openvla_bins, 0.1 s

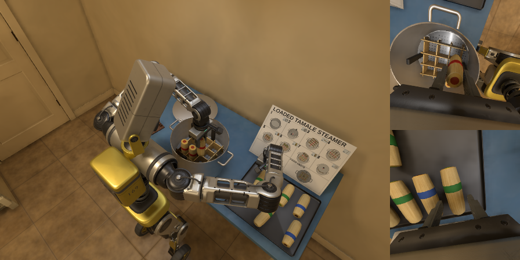R 355 227 1166, 2 63 77, -76 -49 42, 58. L 28 56 1055, 2 63 78, -66 59 -46, 36. Base. Camera 1109, -2 -64 -77

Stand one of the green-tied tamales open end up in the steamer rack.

129 132 132 128 128 128 134 128 138 140 128 128 128 75 128 128 128
